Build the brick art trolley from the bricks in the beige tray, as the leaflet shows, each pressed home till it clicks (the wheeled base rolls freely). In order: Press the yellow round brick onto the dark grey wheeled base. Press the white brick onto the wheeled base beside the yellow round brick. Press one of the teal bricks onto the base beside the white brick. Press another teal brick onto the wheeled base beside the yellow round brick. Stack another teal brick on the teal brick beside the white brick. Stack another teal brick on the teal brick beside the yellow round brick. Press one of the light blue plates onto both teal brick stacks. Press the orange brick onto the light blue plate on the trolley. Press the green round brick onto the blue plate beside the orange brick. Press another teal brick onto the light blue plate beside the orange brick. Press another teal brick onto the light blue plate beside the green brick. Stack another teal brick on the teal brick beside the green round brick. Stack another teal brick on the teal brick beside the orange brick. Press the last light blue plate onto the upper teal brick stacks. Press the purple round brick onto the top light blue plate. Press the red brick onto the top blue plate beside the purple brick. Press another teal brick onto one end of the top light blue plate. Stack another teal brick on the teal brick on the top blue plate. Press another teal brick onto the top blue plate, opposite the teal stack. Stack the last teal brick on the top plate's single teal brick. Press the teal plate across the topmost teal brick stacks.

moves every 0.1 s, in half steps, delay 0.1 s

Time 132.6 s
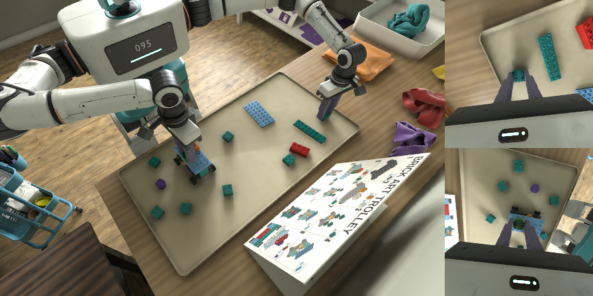C557 R468658343500600500434501575030e397582321 L590689404500600500413500451030e552606467

R500516507e505498503
R502510501e503498502
hold
hold
hold
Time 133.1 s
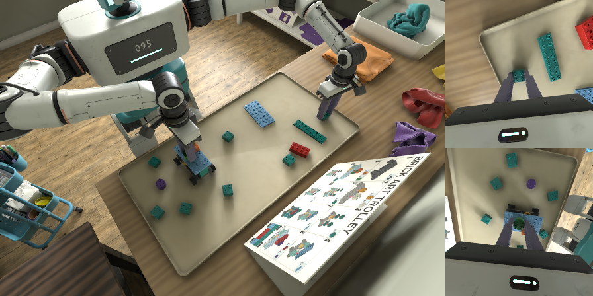C557 R468662346500600501437500578030e398583322 L590689404500600500413500451030e552606467

hold
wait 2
R500512500500498500500
R500524500500496500500
R500526500
R500522500
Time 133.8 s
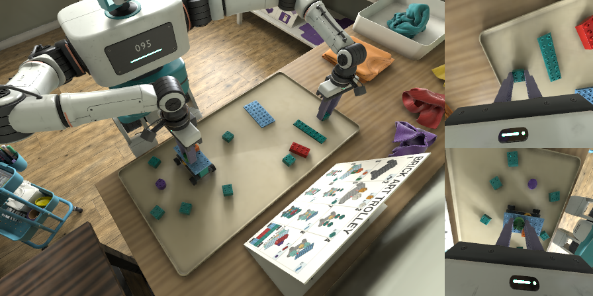C557 R468665346500600501436500577030e398584321 L590689404500600500413500451030e552606467

R502516501
R502510501
R500506500
R498506499
R500512500
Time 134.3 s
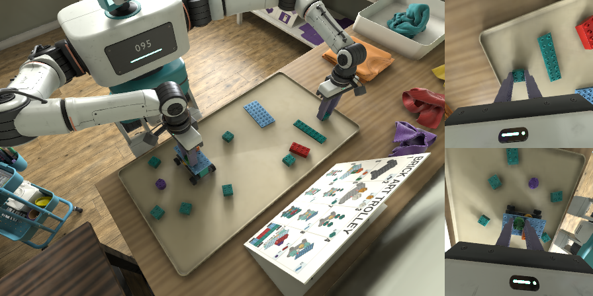C557 R468669346500600501436500576030e399586321 L590689404500600500413500451030e552606467

R500520500
R500524500
R499522502
R499518502
R499514502
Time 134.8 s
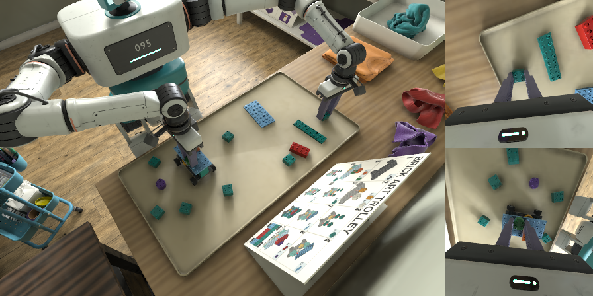C557 R469670346501600500436500577030e399587321 L590689404500600500413500451030e552606467

R499512502
hold
hold
R499508502502500501518
R499502502
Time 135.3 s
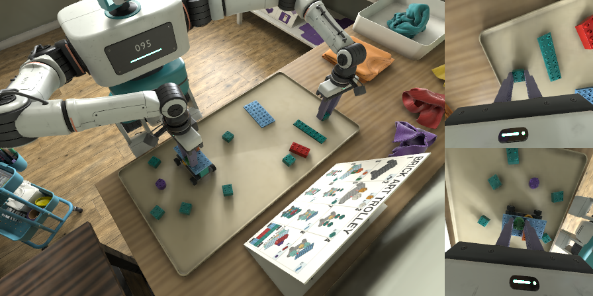C557 R468670346501600500436500576030e399587321 L590689404500600500413500451030e552606467

hold
hold
hold
hold
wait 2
R500482500 L498490499
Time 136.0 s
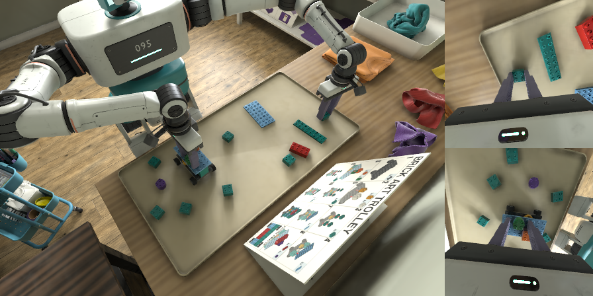C557 R468670346500600501436499576048e399587320 L590689404500600500413500451030e552606467

R501464498500498500500 L492476497
R497450493498490499500 L470464491
R493446489498480499500 L445458482500498500500
R487456483499470502500 L423460475500496500500
R483472478499464502500 L410464469500496500500e497480505
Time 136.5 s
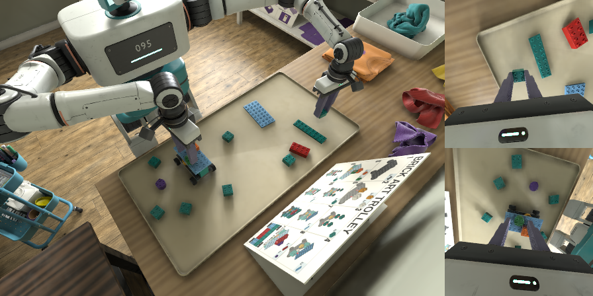C557 R467658344501600500428500569048e395583321 L581680401500600500413500450030e552603470

R483486475500462500500e475500494 L406468469502496501500
R481494474500464500500e475502494 L403470467501496503500
R479500473500464500500 L402472469
R481504474500462500500 L403472470499496502500
R481508474500462500500 L404474468
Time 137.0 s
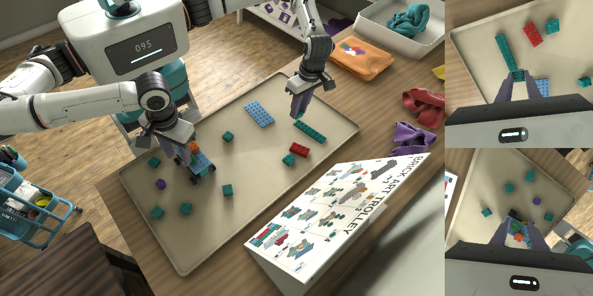C557 R462656337500600500408500539048e388585319 L555672392501600500415500447030e551598467

R479512473499464502500 L403478467501496503500e498476458
R479516473499464502500 L402478469e496470455
R479518473500464500500 L403478467500498500500
R480518471500464500500 L403480467500496500500
R480520471500462500500 L403480467499496502500
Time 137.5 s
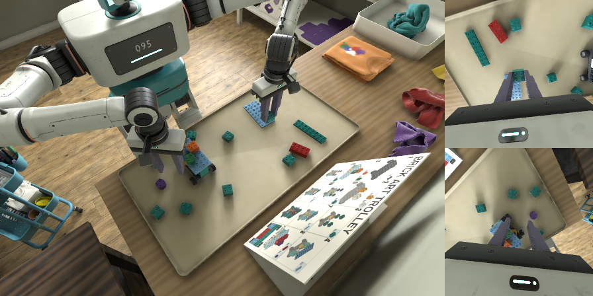C557 R457660330500600500400500505048e382590316 L528665383501600500417501444030e550591453

R479522473500462500500 L403482467499496502500
R479522473500464500500 L402482469501496503500e477470431
R481524474500464500500 L402484469e471468430
R480526471498462499500 L403484467499496502500e465470428
R479528473500462500500 L401486466499496502500
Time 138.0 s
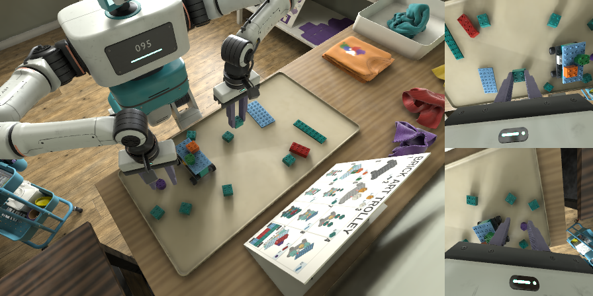C557 R452665323500600501404500473048e377594315 L503661375500600501419501442030e545585437

R481528474500464500500 L401488466499496502500
R481530474500464500500 L402492469
R481530474497464501500e484510499 L404494468499498502500
R483532475498464499500 L412498471499496502500
R484530476500464500500 L425502476499496502500e448490448
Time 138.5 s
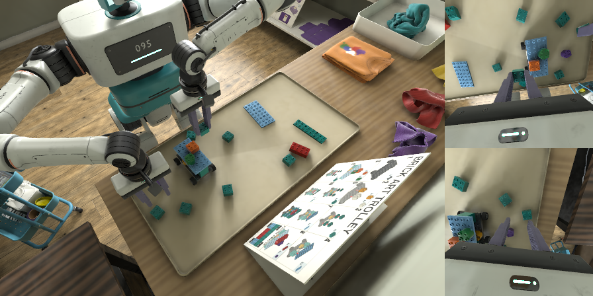C557 R446674314500600500422500438048e370599314 L473658365500600500421500439030e528579412

R485530479500468500500 L441510481e456494461
R488524485500472500500 L457516485499498502500
R494520491500482500500 L478518493
R499514494498492499500 L494516498
R498508499
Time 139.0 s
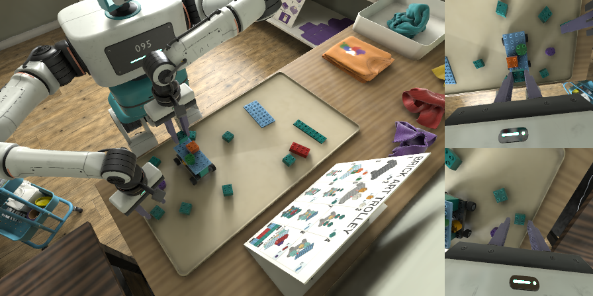C557 R443681310500600500439500420048e368603314 L461661361499600500423500437030e521579405

R497502501500498500500 L501502498
R500500500
hold
hold
hold
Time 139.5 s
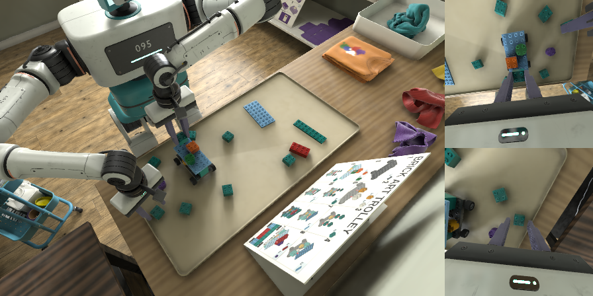C557 R443682310500600500440500420048e368603314 L461662361499600500422499437030e521579405

hold
R500510500500502500500 L499512502
R500520500500504500500 L499524502
R498522499 L500526500
R500520500500500500460 L501522498
R500514500500500500460 L501516498
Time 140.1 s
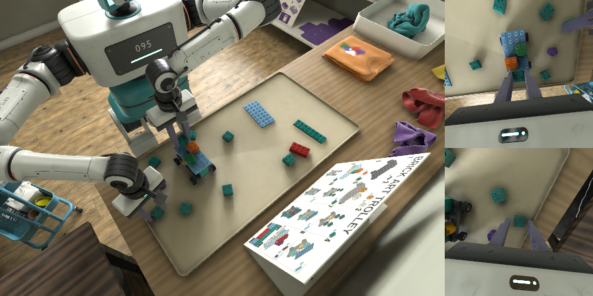C557 R442685310500600500439500421048e368605314 L461666361499600500422499437030e521581404

R500508500500500500460 L501510498
R500504500500500500462 L501506498
L501506498
L500512500
L500520500
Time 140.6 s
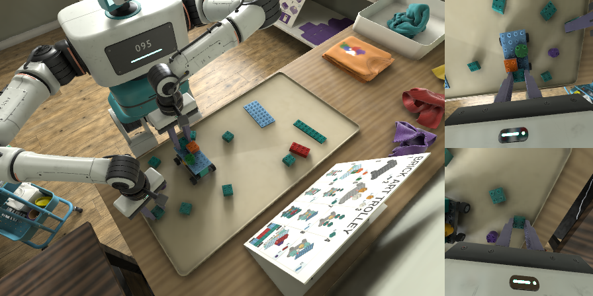C557 R443687310500600500439500421030e369605314 L461669361499600500423499437030e521583403

L500524500
L499522502
L499518502500500500500
L500514500
L500512500
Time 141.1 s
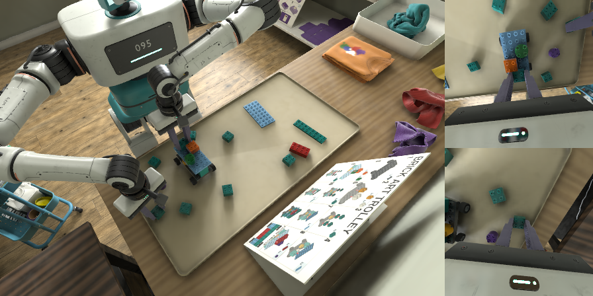C557 R442687310500600500439500421030e369605313 L461669361500600500423500437030e521583403

hold
hold
L500506500500500500518
L500502500
L500500500
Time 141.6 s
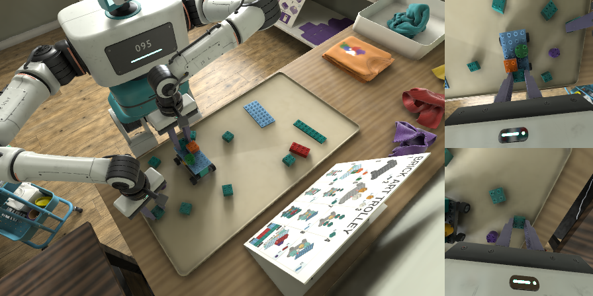C557 R442687310500600500439500421030e369605314 L461669361500600500423500437030e521583403

hold
hold
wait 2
R500496500 L500486500
R500490500 L502468501
R502476501 L505450503500508500500e504474517
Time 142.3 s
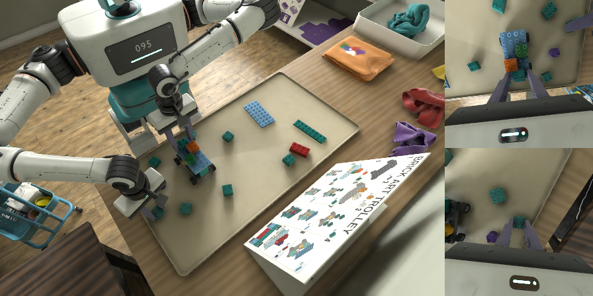C557 R442686310500600500439500421030e368605314 L461667361500600500423500437048e521582404

R504464505 L512442507500518500500e508472521
R512454510500502500500 L521450511500526500500
R520448517500506500500 L528466515502532501500
R527450524500506500500 L530482516502536501500
R531456529499506502500 L532492518501536498500
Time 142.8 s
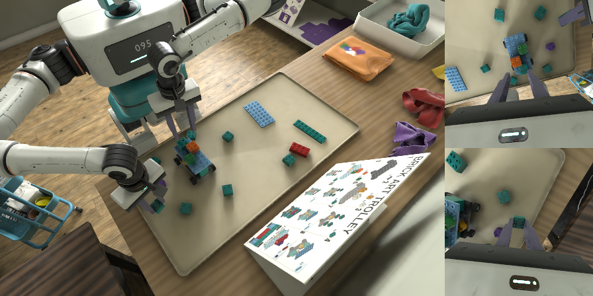C557 R445676312500600500437500422030e370601314 L466655363499600500412499452048e525578409

R534462533500508500500 L533500519501534498500
R537464535500508500500e537474505 L533508519500534500500
R539468536502506501500e541474507 L533512519500534500500
R540470537500506500500 L535514520500536500500
R542474538501508498500 L535518520500536500500e527514529
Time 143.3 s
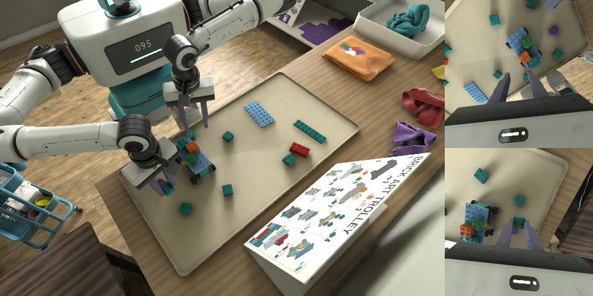C557 R455665321500600500433500426030e380594315 L475656368499600500401499484048e533582416

R544476539501508498500 L533522519501534498500
R542480538500508500500 L533526519501534498500
R542484538500508500500 L536528518500536500500
R539486536501506498500 L535530520500536500500
R536490532501506498500 L533532519500534500500
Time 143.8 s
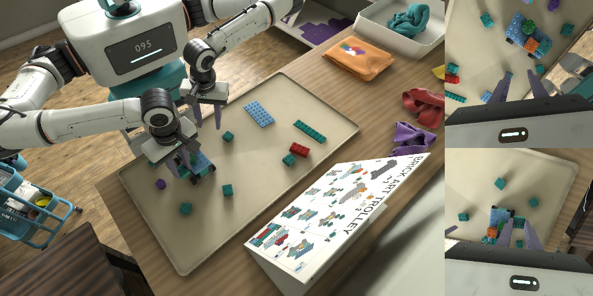C557 R466659332500600500427500432030e393590318 L484662374500600500402500519048e540588424

R531494529500506500500 L532534518498534499500
R528496527500506500500 L533538519500534500500
R524500522500506500500 L532540518501534498500
R518504516 L528542515501534498500
R511510512501502498500 L523542512500530500500e512516522
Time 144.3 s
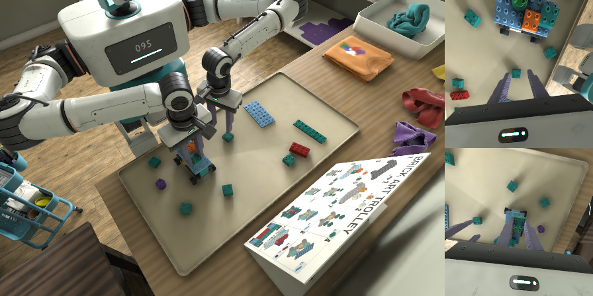C557 R475658340500600500423500436030e402589321 L493672379500600500414500550048e546596432

R507512507 L518538509500524500500e508514514
R503510502500502500500 L511530505498514499500
R500508500 L505522503500506500500
L502510501500502500500
hold
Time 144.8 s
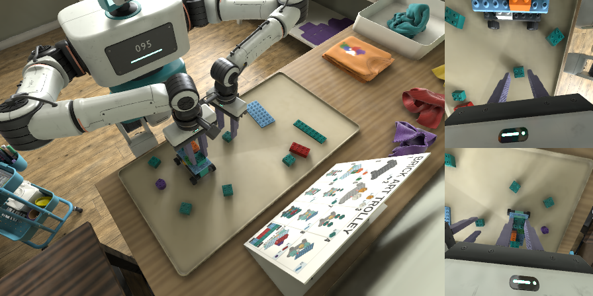C557 R477660342500600500422500437030e404590321 L498681381500600500425500566048e548600435

R500500500
L500500500
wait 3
R502512501 L499512502
R502524501 L499526502500502500500
R502526501 L499530502
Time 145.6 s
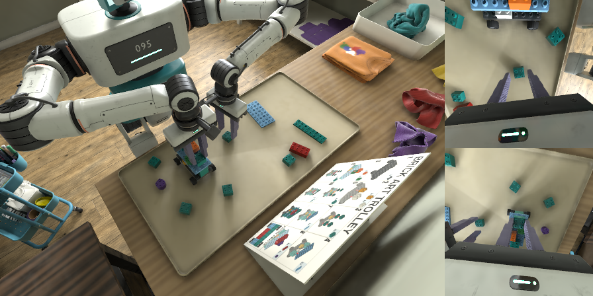C557 R477661342500600500422501437030e404591321 L498683381500600500425500566048e548601435

R499522502 L500526500500500500460
R498516503 L500518500500500500460
R499510502 L500510500500500500460
R500506500
R500506500
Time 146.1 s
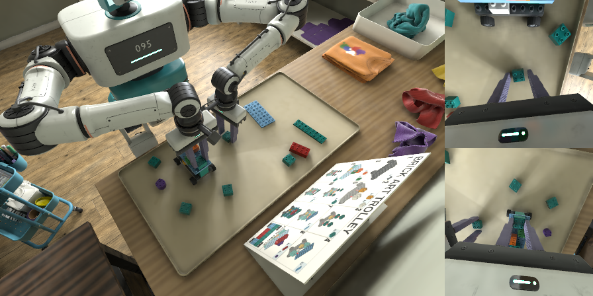C557 R477666343500600500422500437030e405593321 L498689381500600500425500566048e548604434

R500514500e502498501 L500500500500500500469
R500524500500498500500
R500528500
R499528502
R499518502
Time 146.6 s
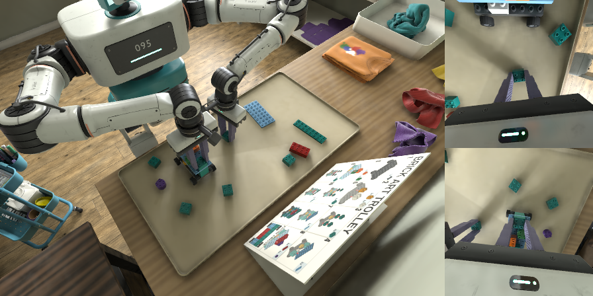C557 R477668342500600499423500437030e405593321 L497689381500600500425500566030e548604434

R499512502
hold
hold
R499506502502500501518
R499502502
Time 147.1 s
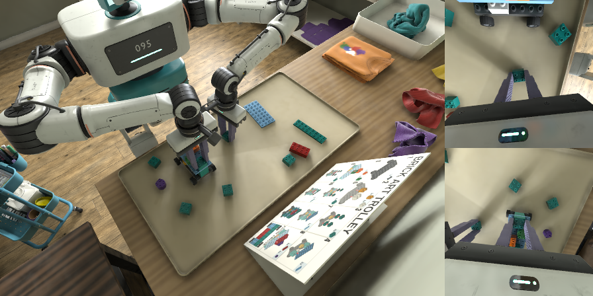C557 R477668342500600499423500437030e405593321 L497689382500600500425500566030e548604434

R500502500
hold
hold
hold
hold
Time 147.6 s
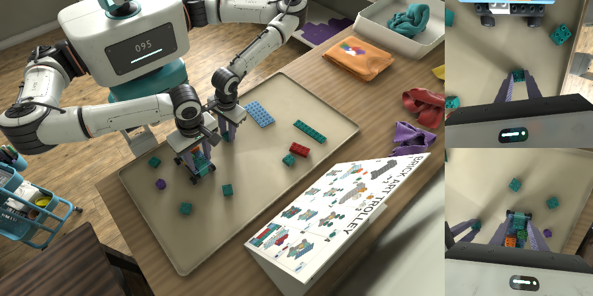C557 R476668343500600500423500437048e405593321 L498689381500600500425500566030e548604434

hold
R500484500
R494468501
R474462507500494500500
R448464515500486500500 L500498500
R422478522500480500500 L500486500
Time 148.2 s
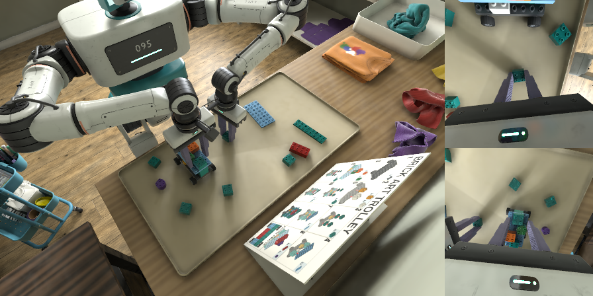C557 R473662344500600500425500434048e399590320 L498689381500600500425500566030e548604434

R402498528500476500500 L499470497
R396516529500476500500 L491446485500502500500
R399530529501478503500e426512486 L483428470500506500500
R405548527501478503500e433518491 L473428452501508498500
R415560527502480501500e439528492 L466434438500508500500
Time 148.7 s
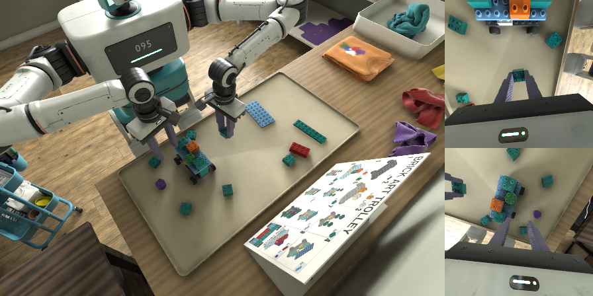C557 R446664351501600499440500420048e378592316 L495675377500600500427500568030e545597429

R436568519502484501500e458534492 L460444428500508500500
R459566512501488503500 L459452422500508500500
R479552508 L458464421500508500500e448480432
R491534504 L458470424498508499500e447484438
R497516501 L461478430497508501500e450490447
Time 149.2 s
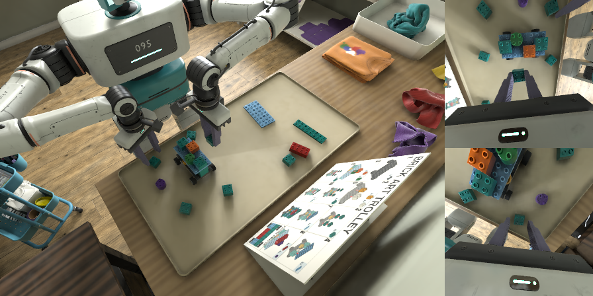C557 R434680355500600500450500413048e372599314 L485663358500600501432499573030e535591414

L467488439497508501500
L476500452498506499500
L482508465500504500500
L490512482
L497512493
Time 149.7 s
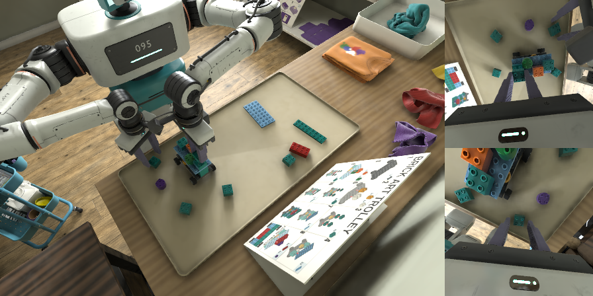C557 R433682355500600500450500414048e372600314 L477660343500600501437499578030e523591402

L501508498497500501500
hold
hold
hold
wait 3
R501512498 L499504502
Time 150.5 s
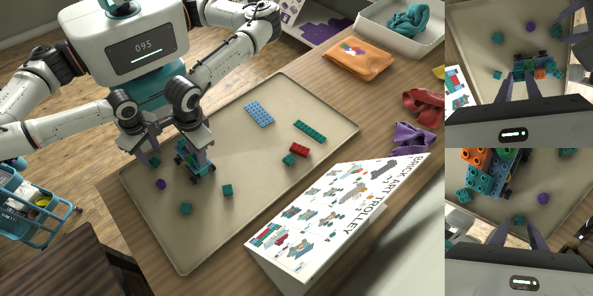C557 R433682355500600500450500414048e372600314 L476662342500600500437500578030e523592401

R499524497 L498508503
R500528500 L499508502
R500526500500500500460 L500506500
R500520500500500500460 L500506500
R500512500501500498460 L500506500
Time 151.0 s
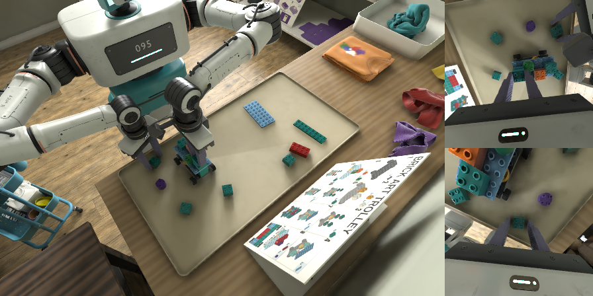C557 R433687355500600500450500414048e373603313 L476663343500600500437500578030e523593401

L500512500
R500500500500500500469 L500522500
L500528500
L499530502
L500518500
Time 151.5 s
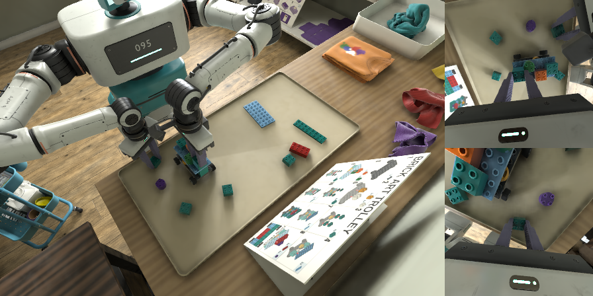C557 R433689355500600500450500414030e373604313 L476665343500600500437500578031e524594401

L499514502
L500512500
hold
hold
L499512502
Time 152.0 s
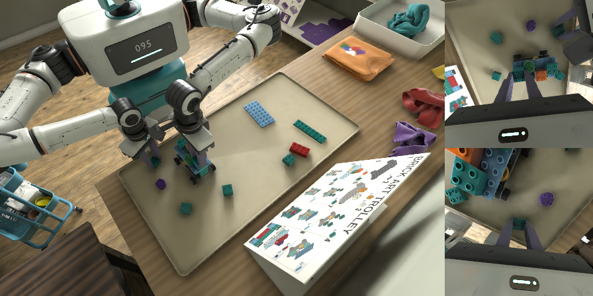C557 R433689355500600500450500414030e373604313 L476665343500600500437500578030e524594401

hold
hold
hold
L500506500502500501518
L500502500
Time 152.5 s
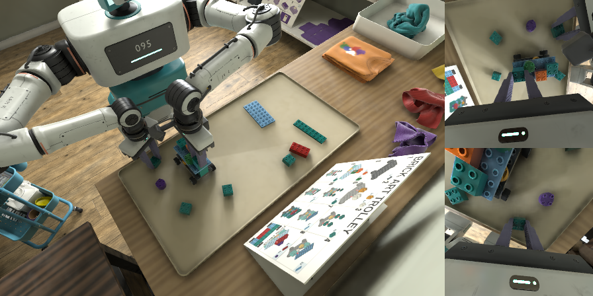C557 R433689355500600500450500414030e373604313 L476665343500600500437500578030e524594401

hold
hold
L500500500
hold
hold
hold
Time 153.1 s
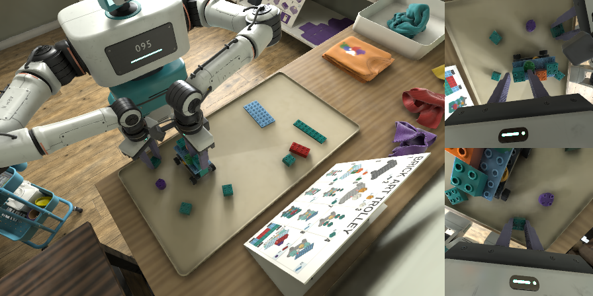C557 R433689355500600500450500414030e373604313 L476665343500600500437500578048e524594401

R500496500 L500484500
R500492500 L501468503
R500482500 L509452513500492500500e505468515
R500472500 L518444523500482500532
R502462501 L530452538500472500500
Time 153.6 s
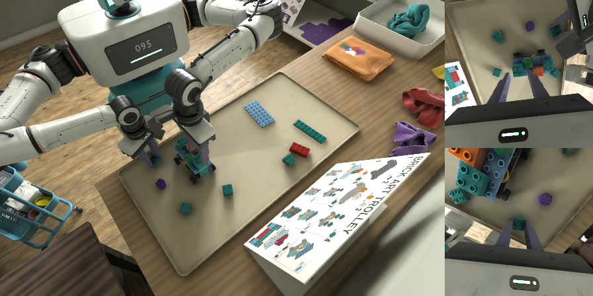C557 R433686355500600500450500414030e372603313 L478657345500600500434500575048e524590403

R504456500500502500500 L540470549501466498500
R509452501499504502500 L543486556501464498500
R517452503500506500500 L545498559500464500500
R525454506500510500500e522468507 L549506561502466501500e545494564
R529456506500512500500 L549512561502466501500
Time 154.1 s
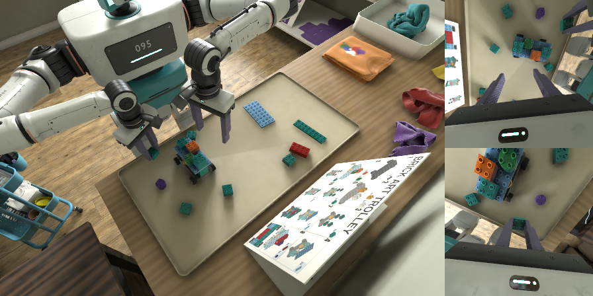C557 R436673355500600500446500416030e373597314 L489651359500600499413500550080e534586416

R534460510500512500500 L547516560500464500500
R539464510500514500500 L549520561501464498500
R541468510500514500500 L550524563503464499500
R543474511500514500500 L550528563502464501500
R543480511500516500500 L549530561502466501500e526516578
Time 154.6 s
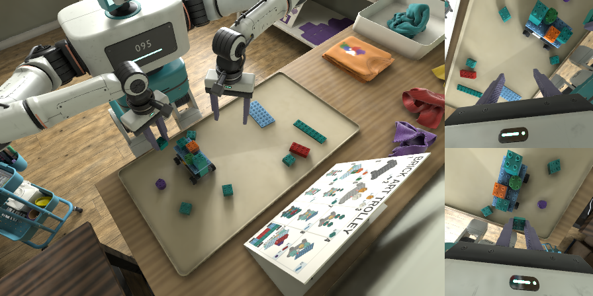C557 R448662358500600500435500424030e385588317 L504657378500600500401500514080e547589440

R541484510500514500500 L549532561500466500500
R538488507501512498500 L548534563501464498500
R535492508501512498500 L549536561501464498500
R531496508500512500500e527488510 L547540560502466501500
R525500506498510499500 L547542560502466501500
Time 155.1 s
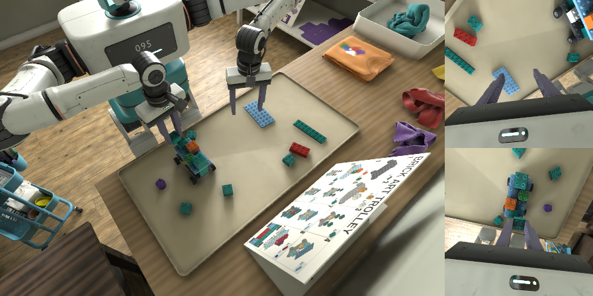C557 R458659361500600500426500433030e395586320 L517667395500600499402500480080e551597463

R518504505498508499500 L545546559501464498500
R514508504501506498500 L542546553501464498500
R509512501501504498500 L534546543500470500500
R504512500500502500500 L526542533500476500500
R500510500 L515532521501484498500
